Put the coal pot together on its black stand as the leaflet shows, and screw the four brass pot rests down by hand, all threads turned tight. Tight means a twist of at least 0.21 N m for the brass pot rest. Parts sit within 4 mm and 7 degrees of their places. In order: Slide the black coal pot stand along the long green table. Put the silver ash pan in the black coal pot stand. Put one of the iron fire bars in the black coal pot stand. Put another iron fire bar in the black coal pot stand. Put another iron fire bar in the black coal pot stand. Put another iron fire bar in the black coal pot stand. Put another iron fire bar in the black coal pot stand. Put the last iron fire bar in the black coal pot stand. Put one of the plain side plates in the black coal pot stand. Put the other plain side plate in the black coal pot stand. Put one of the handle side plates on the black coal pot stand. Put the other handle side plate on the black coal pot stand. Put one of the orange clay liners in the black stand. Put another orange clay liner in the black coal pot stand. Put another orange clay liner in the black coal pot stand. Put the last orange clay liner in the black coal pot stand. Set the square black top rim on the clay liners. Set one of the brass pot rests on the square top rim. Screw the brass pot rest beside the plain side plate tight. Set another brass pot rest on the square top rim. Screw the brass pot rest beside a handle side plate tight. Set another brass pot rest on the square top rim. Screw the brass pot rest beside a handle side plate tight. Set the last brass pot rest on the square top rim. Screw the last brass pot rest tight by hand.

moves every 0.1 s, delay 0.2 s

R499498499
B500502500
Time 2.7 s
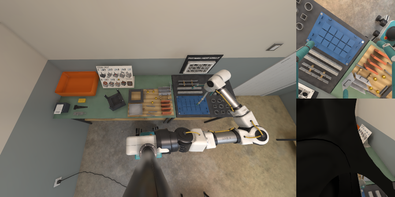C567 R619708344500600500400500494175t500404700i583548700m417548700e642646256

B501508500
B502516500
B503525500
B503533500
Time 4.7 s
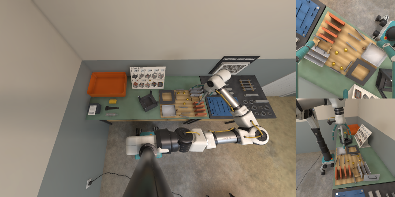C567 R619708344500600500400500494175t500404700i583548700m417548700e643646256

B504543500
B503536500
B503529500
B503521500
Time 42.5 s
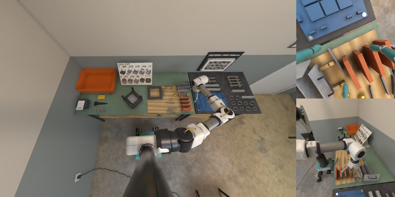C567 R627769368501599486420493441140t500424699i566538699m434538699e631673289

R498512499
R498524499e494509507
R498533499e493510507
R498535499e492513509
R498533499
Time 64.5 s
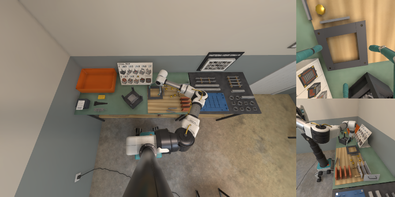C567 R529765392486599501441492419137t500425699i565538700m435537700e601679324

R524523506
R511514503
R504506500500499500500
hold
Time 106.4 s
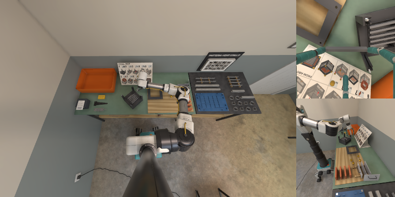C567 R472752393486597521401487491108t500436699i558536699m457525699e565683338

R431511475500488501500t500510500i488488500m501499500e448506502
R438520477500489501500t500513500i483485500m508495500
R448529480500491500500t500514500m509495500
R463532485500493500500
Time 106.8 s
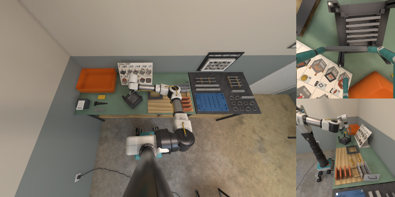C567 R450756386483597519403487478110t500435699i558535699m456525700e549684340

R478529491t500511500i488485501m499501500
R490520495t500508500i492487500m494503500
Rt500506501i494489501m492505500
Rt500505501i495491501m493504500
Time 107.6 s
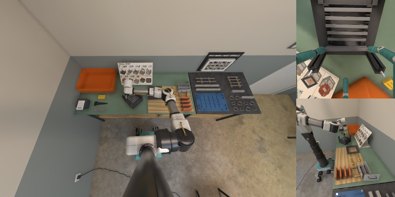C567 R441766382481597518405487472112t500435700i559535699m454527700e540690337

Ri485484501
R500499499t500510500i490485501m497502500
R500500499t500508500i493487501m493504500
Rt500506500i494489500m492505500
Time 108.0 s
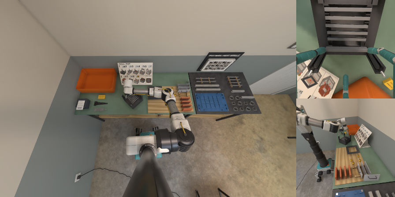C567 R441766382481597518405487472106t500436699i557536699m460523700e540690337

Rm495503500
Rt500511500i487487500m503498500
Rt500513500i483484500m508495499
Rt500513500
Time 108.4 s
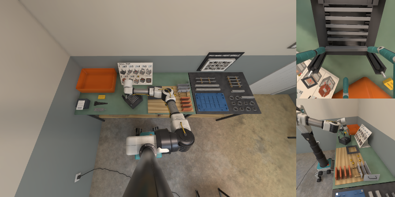C567 R441767382481597518405487472112t500435699i559535699m453527700e540690337

R499499499i486485500m502499500
R498503499t500509501i490487501m496502501
R498507499500501500500t500507501i493489501m493504501
R498512499500502500500t500506501i494490501m493504501
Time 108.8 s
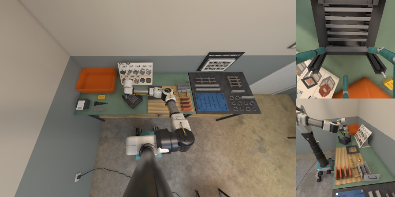C567 R441767382481597518405487472108t500436699i558536699m458524700e540690337

R498515499t500508500i492490501m497502500
R498515499t500512500i485486500m505497499
R498512499501501500500t500513500i482484500m508495499
R499507499
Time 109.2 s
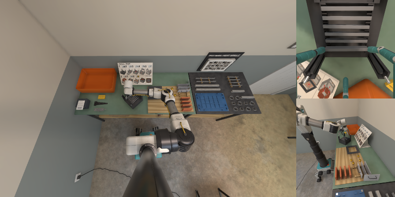C567 R440772382481597518404487474111t500436699i559535699m454526700e539692336

Ri486484500m502499500
Rt500510500i490487500m497502500
Rt500507500i492488501m493504500
Rt500506500i494490501m492505500
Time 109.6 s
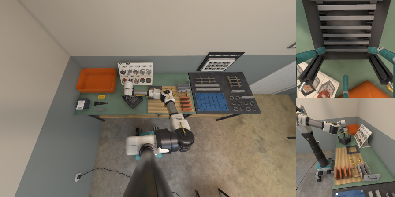C567 R440774382482596519404487474107t500436699i558536699m459524699e539693336

Rt500505501i494491501
Rt500503500i496496500m499500500
Rt500501500i499500500m504497500
R499498499t500499500i500501500m503498500
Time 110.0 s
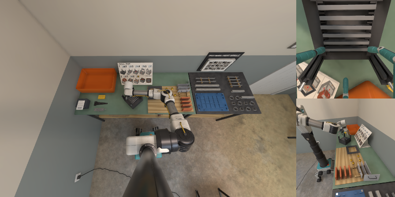C567 R440774382481596519404487474114t500434699i559535699m452528699e539693336

Ri501501500m501500500
R499494499t500498500i501501500m499501500
R499488498t500498500i502501500m498502500
R499481499499500499500t500507500i495495500m505497500
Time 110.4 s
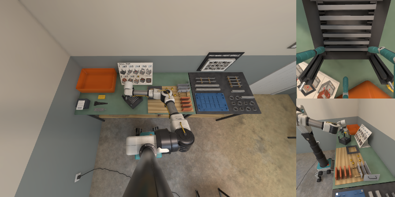C567 R440773382482596519404487474114t500433699i560537699m454526699e539693336

R499475499497500497500t500513500i490492500m510494500
R499466500495500495500t500513500i489492500m510494500
R497455501492500492500t500512500i489493500m510494500e477466510
R497447501490500489500t500512500i489493500m510494500
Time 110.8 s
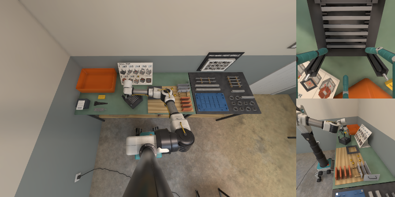C567 R440766382484597516404488474093t500445699i551530699m463522699e537689337

R496443502489500488500t500512500i489493500m510494500
R496450500489500489500t500512500i489494500m510494500
R497461499491500492500t500512500i490494500m511494500
R498475498494500495500t500512500i490494500m504498500
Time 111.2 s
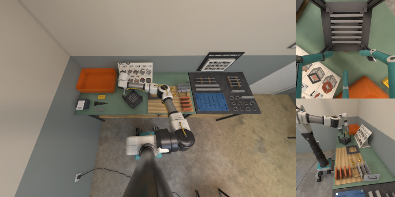C567 R440750382495600505403497476061t500461699i537521699m475514700e527677340

R499486499497500497500t500512500i490494500m504498500
R500493499t500511500i490494500
Rt500505500i490494500
Ri499500500m502499500
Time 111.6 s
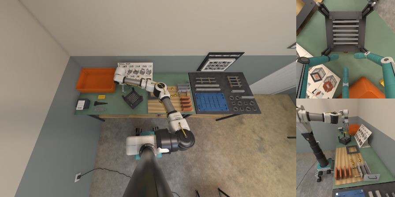C567 R441744382500600500403500476035t500477699i524514699m482510700e523672340

Rt500505499i495498499m508495498
Rt500502500i498499500m500499500 B501500501
Rt500502500i497498500m502499500 B509499511
Rt500499501i499499501m496502501 B523499528
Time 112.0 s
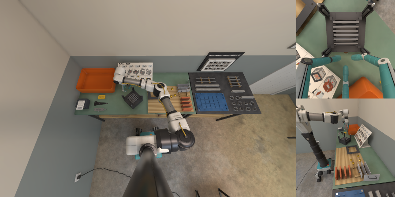C567 R441743382500600500403500476023t500482699i518511699m487507699e523672340

B535500542
Rt500499500 B537501544
Rm499501500 B530500535
B515500518
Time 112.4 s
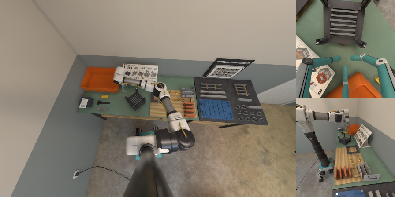C567 R440744382500600499403499476025t500481700i517510700m484509699e522672338

hold
hold
hold
hold
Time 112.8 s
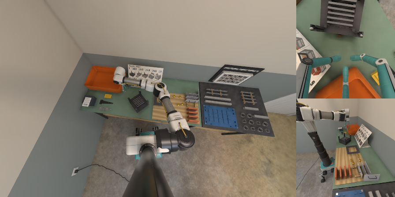C567 R441743382500600500403500476026t500481699i517510700m483510699e523672340

hold
R499499498
hold
hold
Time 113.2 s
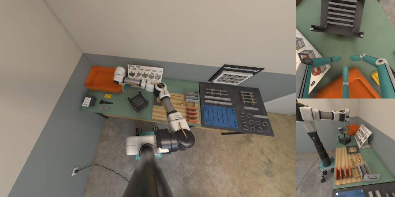C567 R441743382500600500403500476026t500481699i517510700m483510699e523672340

R504495499500499500500
R511490498500498500500
R527487499500495500500
R543487499500493500500
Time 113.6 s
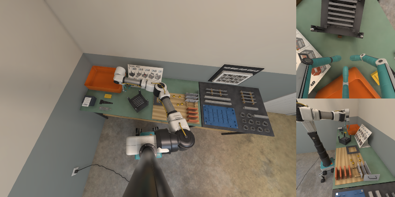C567 R442742382500600500403500475026t500481699i517510700m483510699e524672340

R559489499500490500500
R569491498500488500500
R574493498500487499500e572499503
R576495498500486499500e572498499
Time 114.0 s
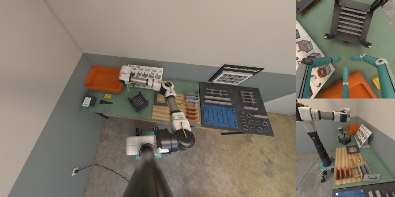C567 R458739382499600500406499465026t500481699i517510700m483510699e543672343

R576496498499486499500e569497495
R575498498499486499500e569498490
R575499498499486499500
R575500498500487499500
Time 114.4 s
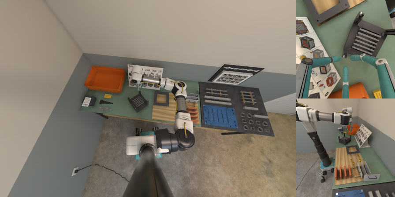C567 R483738381500600500413500451026t500481699i517510700m483510699e566672342

R575500498500487499500
R575501498500487500500
R575502498499486500500
R575503498499486499500
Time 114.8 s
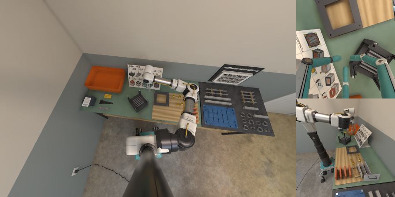C567 R507738381500600501421500438026t500481699i517510700m483510699e587671335

R575503498500486499500e553493468
R575503498500486499500e551491466
R576504498500487499500
R576504498500487500500
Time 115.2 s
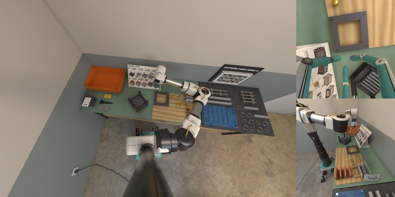C567 R532740381500600500432500427026t500481699i517510700m483510699e604670324

R575505499500487500500
R575505499500486500500
R575506498500486499500
R575507498500486499500
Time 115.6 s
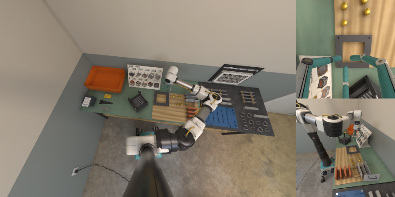C567 R556741381499600500444500417026t500481699i517510700m483510699e618667312

R575508498500487499500e527491465
R575509498501487499500
R575510498501487500500
R574511498500486500500
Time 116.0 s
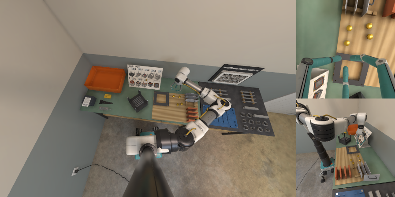C567 R581745381500600500457500410026t500481699i517510700m483510699e627665301

R574512498500486500500
R574514499500487499500
R574516498501487499500
R572519498501487499500
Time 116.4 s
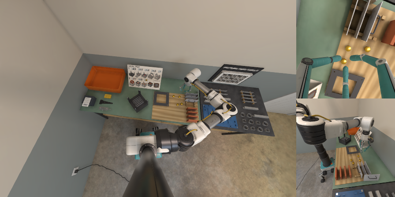C567 R605749380499600500472500404026t500481699i517510700m483510699e631664293

R566524498501488499500
R556526498501490499500e500505500
R539525498500493499500e498504502
R523520499501495499500
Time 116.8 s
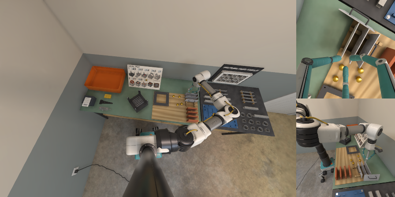C567 R627757380499600500485500401026t500481699i517510700m483510699e633665289

R510512499
hold
hold
hold
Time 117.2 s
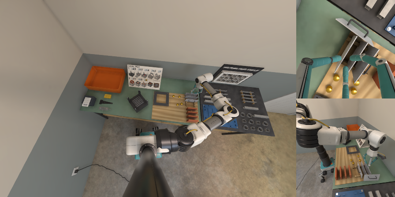C567 R633763380500600501489501401026t500481699i517510700m483510699e632666290

R499499499
hold
R499502499
R498509499
R498517499499500500500
R499525499
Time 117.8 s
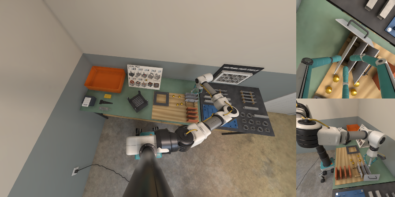C567 R634763380500600501489501401026t500481699i517510700m483510699e632666290

R499527499
R499525499
R499518498
R499510498
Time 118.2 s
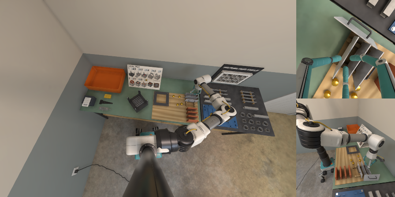C567 R633771380500600500489500401026t500481699i517510700m483510699e630669292

hold
hold
Rt500505500i495497500m504498500
hold
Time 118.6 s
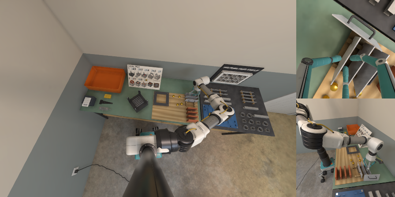C567 R633775380500600500489500401026t500481699i517510700m483510699e630671293

Rt500505500i495497500m504498500
Rt500505500i495497500m504498500
Rt500505500i495497500m504498500
Rt500505500i495497500m504497500
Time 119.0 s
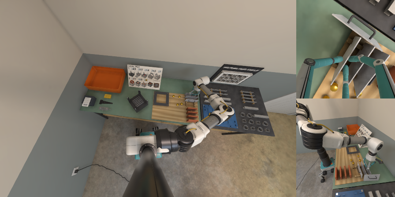C567 R633775380500600500489500401014t500487699i511506700m488507699e630671293

Rt500505500i495497500m504497500
Rt500499500i495497500m504497500
Rt500501500i498498499m501499500
Rt500511496i489492494m510494495
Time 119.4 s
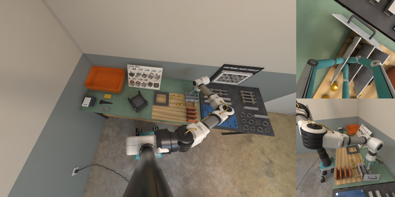C567 R633775380500600500489500401004t500491700i506504700m492505700e630671293

Rt500521492i478486488m522488489
Rt500526488i470482482m529483483
Rt500524489m528483484
Ri471481483
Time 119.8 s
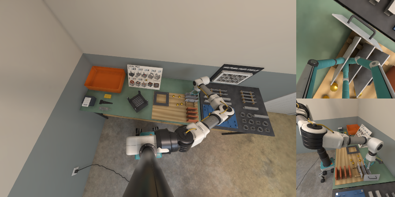C567 R633776380500600500489500401000t500493699i503503699m495504699e630671292

hold
hold
hold
hold
R498496499
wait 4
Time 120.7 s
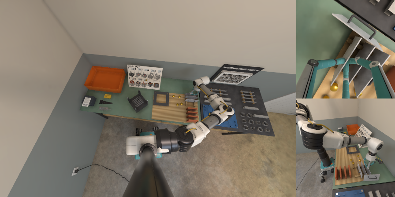C567 R633775380500600500489500401000t500494699i503504699m495504698e630671292

R499490498
R498482498
R495470498
R489461498500499500500
R472456498500497500500
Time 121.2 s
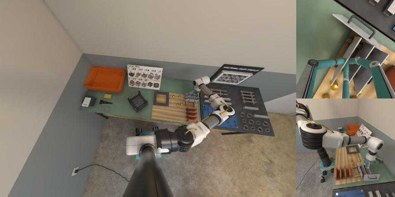C567 R633773380500600500489500401000t500494699i503504699m495504698e631669291

R454456497500495500500
R439459496500493500500
R431463495500492500500e499492505
R426468495499491500500e495494512
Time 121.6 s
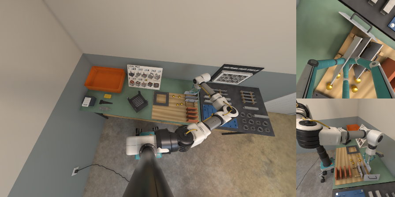C567 R623760380500600500493500400000t500494699i503504699m495503698e632665289

R424471495499491500500
R423474495499490500500
R423476495500490500500
R422477495500490500500
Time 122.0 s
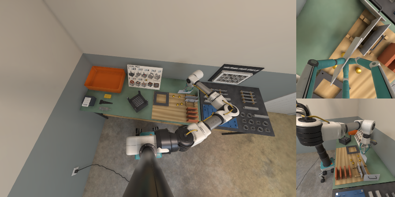C567 R600750379501600500503500400000t500494699i503504699m495503698e630664294

R421479494500491501500
R421480495499491501500e479501531
R421481495499490500500e475502534
R421482495499490500500e471501537
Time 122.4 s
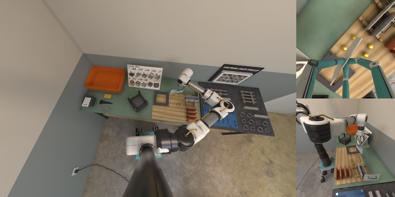C567 R575743378501600500513500401000t500494699i503504699m495503698e625665303

R421484494500490500500e468502537
R421485494500490500500e464501538
R421486494500490500500
R420486495500490500500
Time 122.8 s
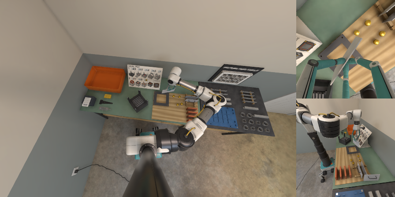C567 R550738376501600500524499403000t500494699i503504699m495503698e615666316

R420487495500491500500
R420489494500491501500
R420490494500491501500
R420491494500490500500
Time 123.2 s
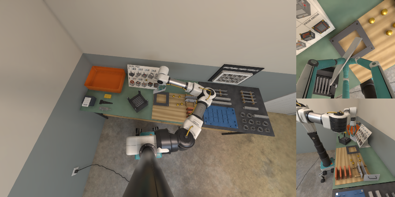C567 R525734375501600499535499406000t500494699i503504699m495503698e599666329

R420492494500490500500e437498529
R420494494500490500500e436497525
R420496494501490500500e434498521
R420499494501490501500e432500517
